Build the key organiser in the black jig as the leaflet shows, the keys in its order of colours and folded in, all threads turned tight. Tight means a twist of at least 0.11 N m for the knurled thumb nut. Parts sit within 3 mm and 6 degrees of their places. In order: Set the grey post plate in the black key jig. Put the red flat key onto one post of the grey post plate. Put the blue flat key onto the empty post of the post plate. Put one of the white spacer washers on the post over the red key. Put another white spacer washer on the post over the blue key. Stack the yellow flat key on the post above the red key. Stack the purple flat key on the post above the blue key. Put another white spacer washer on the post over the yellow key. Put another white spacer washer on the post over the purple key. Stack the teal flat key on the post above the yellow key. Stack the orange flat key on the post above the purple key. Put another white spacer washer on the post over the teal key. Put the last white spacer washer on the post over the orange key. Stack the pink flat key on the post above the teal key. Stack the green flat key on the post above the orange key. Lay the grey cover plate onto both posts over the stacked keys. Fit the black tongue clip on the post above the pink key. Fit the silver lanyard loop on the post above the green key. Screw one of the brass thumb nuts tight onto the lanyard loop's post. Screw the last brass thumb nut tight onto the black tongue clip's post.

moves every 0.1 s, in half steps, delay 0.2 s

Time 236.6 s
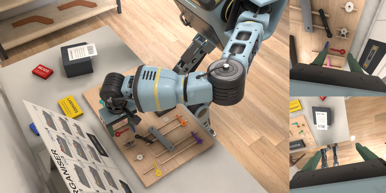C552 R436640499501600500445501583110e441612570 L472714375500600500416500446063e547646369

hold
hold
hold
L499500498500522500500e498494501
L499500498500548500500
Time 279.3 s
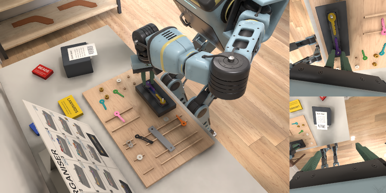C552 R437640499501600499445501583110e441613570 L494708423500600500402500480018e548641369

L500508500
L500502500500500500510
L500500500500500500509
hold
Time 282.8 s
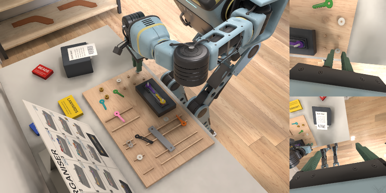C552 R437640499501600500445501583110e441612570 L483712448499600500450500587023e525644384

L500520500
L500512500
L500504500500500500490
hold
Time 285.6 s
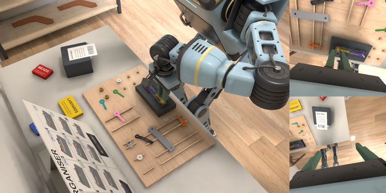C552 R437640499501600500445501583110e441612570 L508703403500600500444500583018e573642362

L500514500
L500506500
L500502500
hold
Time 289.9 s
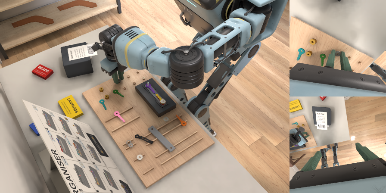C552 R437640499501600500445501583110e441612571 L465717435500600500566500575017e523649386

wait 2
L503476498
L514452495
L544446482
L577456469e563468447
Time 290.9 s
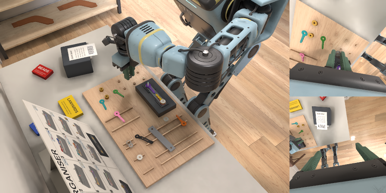C552 R437640499501600500445501583110e441613570 L479705429499600500566501575017e535642376

L541496481
L524504492
L509504498
hold
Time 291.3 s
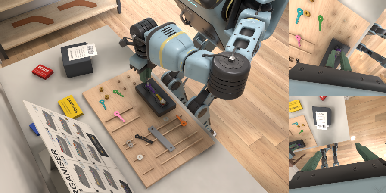C552 R437640499501600499445501583110e441612571 L493702423499600500566500575017e548641369

hold
hold
hold
L500512500
L500522500
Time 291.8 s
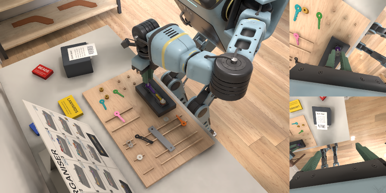C552 R437640499501600500445501583110e441612571 L494703423500600500566500575017e549641369

L500522500
L500514500
hold
L500502500
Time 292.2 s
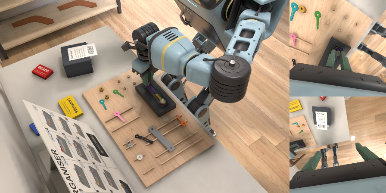C552 R437640499501600500445501583110e441612571 L494706423500600500566500575017e548643369

hold
hold
L500508500
L500516500
L499516498
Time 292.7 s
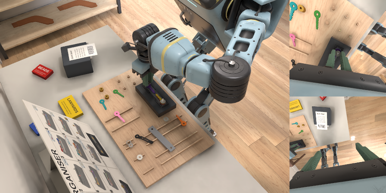C552 R437640499501600500445501583110e441612571 L494707423500600500566500575017e548643369

L500510500
L500506500
L500502500500500500510
L500500500500500500506
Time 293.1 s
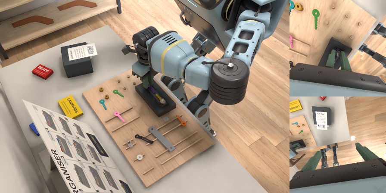C552 R437640499501600500445501583110e441612571 L494710423500600500566500575017e548645369

hold
hold
hold
hold
hold
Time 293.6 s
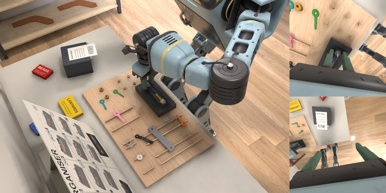C552 R437640499501600500445501583110e441612571 L494710423500600500566500575027e548645369

hold
hold
L496472498500494500500
L489448496500480500495
L472460489500446500500e490472507
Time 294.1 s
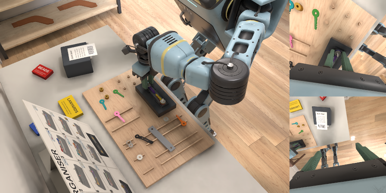C552 R437640499501600500445501583110e441612571 L494710423500600500566500576023e548645369

L455490481500412500500
L445506477500396500500
L445514477500394500500e476506511
L443512475500392500500e471504515
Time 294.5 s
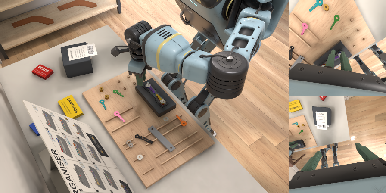C552 R437640499501600500445501583110e441611571 L487703420500600500523500597018e546641370

L446510476500392500500e475502514
L443510475500390503500e470506517
L442512476500392503500e469506519
L446516476500392500500e466510521
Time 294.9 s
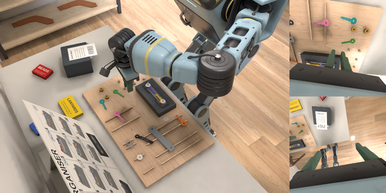C552 R437639499501600499445501583110e441612570 L475705414500600500445500584018e540642373

L443510475500392500500e467506523
L445510477500394503500e470504523
L449512479498400501500e468508524
L455510481498414501500e470508523
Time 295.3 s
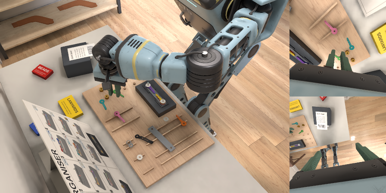C552 R437640499501600500445501583110e441612571 L462709409500600500401500517018e533643378

L466510485500430500500e479504519
L477508490501454502500
L488512494498476501500
L495510496498490501500
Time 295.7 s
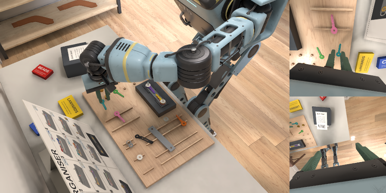C552 R437640499501600499445501583110e441612571 L454710405500600500409500459018e527645383

hold
hold
L500498500500500500500
hold
L500500500
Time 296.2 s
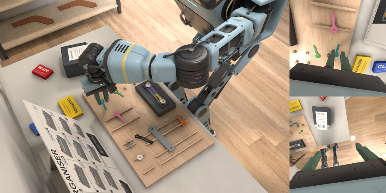C552 R437640499501600500445501583110e441612571 L453712404500600500412499452018e526646384

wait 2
L501518502
L503536500500502500500
L503536500
L500524500
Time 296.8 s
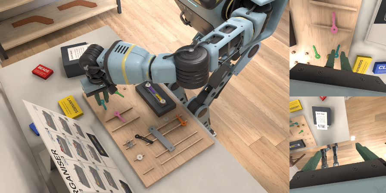C552 R437640499501600499445501583110e441612571 L453715404500600500412499452018e526646384

L498510501
L500504500
L500502500500500500482
hold
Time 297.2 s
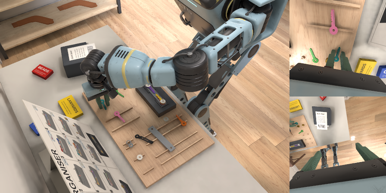C552 R437640499501600499445501583110e441612571 L453719404500600499412499453018e526649384

hold
hold
hold
hold
L503474500500504500500
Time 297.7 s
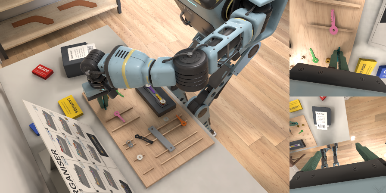C552 R437640499501600500445501583110e441612571 L453719404500600500412500453006e526649384

L508450501500516500500
L528450501500548500500e523472480
L551468501500582500500e539478468
L561480501500600500500e548484464
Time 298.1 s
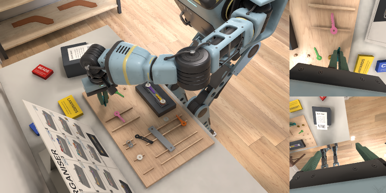C552 R437640499501600500445501583110e441612571 L454712405499600500408499462006e527647383

L561488501500604497500e546492468
L561490504500604497500e544492472
L561490504500604497500
L560490502500602500500
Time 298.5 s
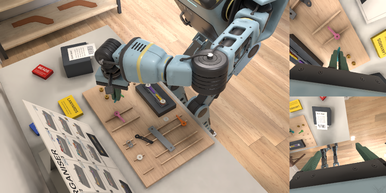C552 R437640499501600500445501583110e441612571 L467708405500600500406500535006e536643376

L562490503500604500500
L562490503499604498500e544494479
L561490504499604498500e544492482
L561490504500604497500e547494482
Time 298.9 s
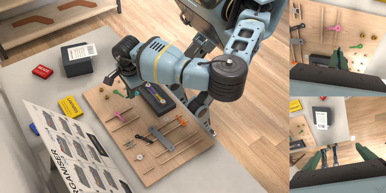C552 R437640499501600499445501583110e441612571 L481705406499600500458500591006e547643370

L560488502502604499500e546494485
L560492502500602497500e546498485
L557490502500594500500e546502488
L548490504500580500500e538500491
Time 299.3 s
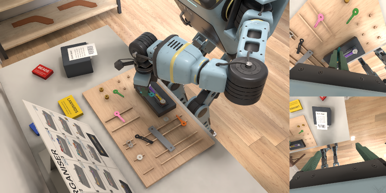C552 R437640499501600499445501583110e441612571 L494703407499600500534500594006e557641366

L537494502500564500500e528496494
Re499504498 L526502501499544498500e519502495
L514506499499526498500e510508497
Le503500498
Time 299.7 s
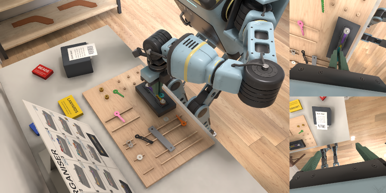C552 R437640499501600500445501583110e441612571 L504702407499600500578501562006e566641363

Re501498502 L501504502
hold
hold
hold
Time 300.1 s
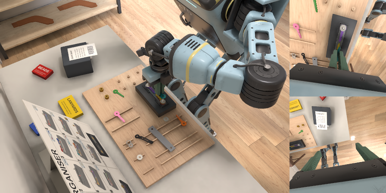C552 R437639499501600499445501583110e441612570 L505702407500600499583501556006e567641363

hold
hold
L500510500
L500522500
L500522500
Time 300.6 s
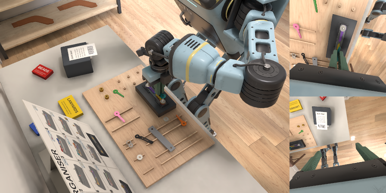C552 R437640499501600500445501583110e441612571 L505703407500600499583500556006e567641363

L500514500
hold
L500502500
hold
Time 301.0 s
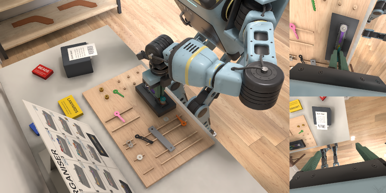C552 R437640499501600500445501583110e441612571 L505707407500600500583500556006e567643363

hold
L500508500
L500514500
L500514500
L500512500
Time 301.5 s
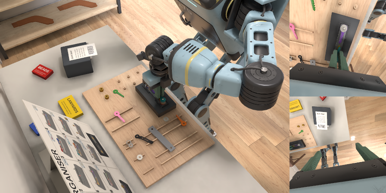C552 R437640499501600499445501583110e441612571 L505708407500600499583500556006e567643363

hold
L500502500500500500511
hold
hold
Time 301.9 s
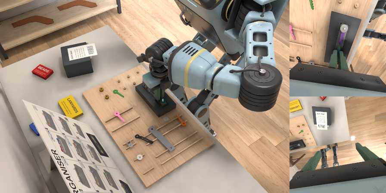C552 R437640499501600500445501583110e441612571 L505710407500600499583500556006e567645363

hold
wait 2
L507480492500504500500
L515464481500508500500
L538474454502520499500
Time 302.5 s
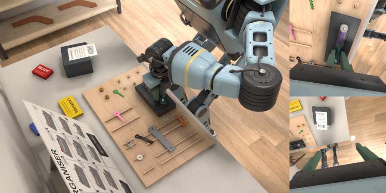C552 R437640499501600500445501583110e441612571 L505710407500600499583500556017e567645363

L560496430502530499500
L568506418501534502500
L565508420500534500500
L554506436500530500500
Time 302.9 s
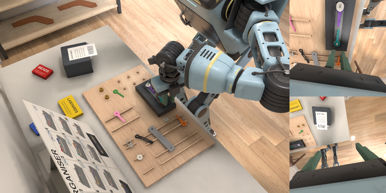C552 R436640499501600499445501583110e441612571 L513705398500600500590500544017e580644362

L543506450500522500510
L526508468499514498500
L514510482499508498500
L505508494
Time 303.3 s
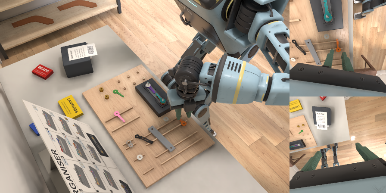C552 R437640499501600499445501583110e441612571 L526707383500600501597500522027e599647363

hold
L500500500
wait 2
L497522502
L496544505e493506498
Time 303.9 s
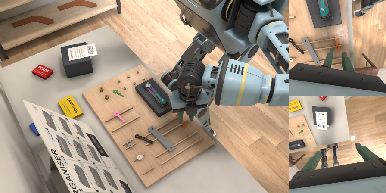C552 R437640499501600500445501583110e441612571 L527708381500600500598500520027e601648363

L498546504e493504498
L498530501
L500514500
hold
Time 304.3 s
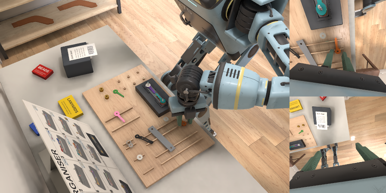C552 R437640499501600499445501583110e441612571 L526715382500600500598500520027e600649363

L500504500500500500485
hold
hold
hold
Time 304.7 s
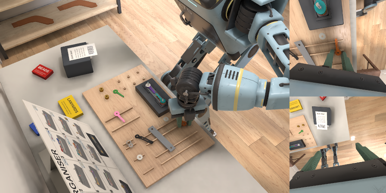C552 R437640499501600499445501583110e441612571 L526717382500600500598500520019e600649363

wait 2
L501476504500496500500
L496450511500484500500
L483450523500452500500
L472470536500420500500
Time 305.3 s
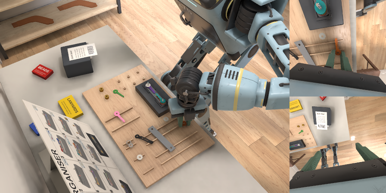C552 R437640499501600500445501583110e441612571 L526715382500600500598500521018e600649363

L467482543500406500500e450490493
L467488543502406499500e448488494
L467490543500406500500e446488496
L465492544500404500500e443490498
